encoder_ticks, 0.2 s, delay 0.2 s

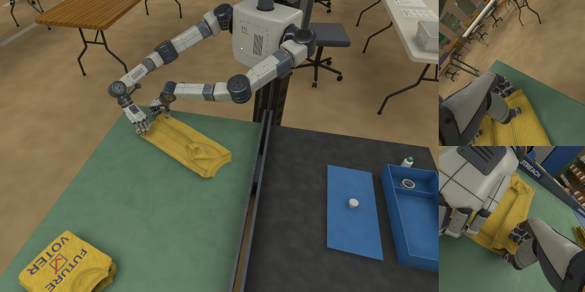R joints 64 27 -60 35 100 -82 -94, 649 -255 825, 0 0 -100, -5 100 0, 35, tips 15 22 124, 21 72 125, 4 72 125, -13 68 122, -28 73 109. L joints 67 -15 -88 48 86 -48 -30, 512 -263 826, 0 0 -100, -6 100 0, 36, tips 15 -21 124, 21 -73 125, 4 -71 125, -13 -69 122, -28 -72 109. Torso joints 703. Camera 1187 727 1769, -52 -46 -71, -66 75 0
2781,2355,1366,2449,3186,1112,975,35,15,22,124,21,72,125,4,72,125,-13,68,122,-28,73,109,2809,1878,1048,2596,3021,1503,1703,36,15,-21,124,21,-73,125,4,-71,125,-13,-69,122,-28,-72,109,703

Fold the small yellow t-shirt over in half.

2781,2357,1366,2450,3186,1111,975,35,15,21,124,21,72,125,4,72,125,-13,72,122,-28,73,109,2809,1876,1049,2593,3021,1503,1701,35,15,-21,124,21,-72,125,4,-72,125,-12,-72,122,-27,-74,109,703
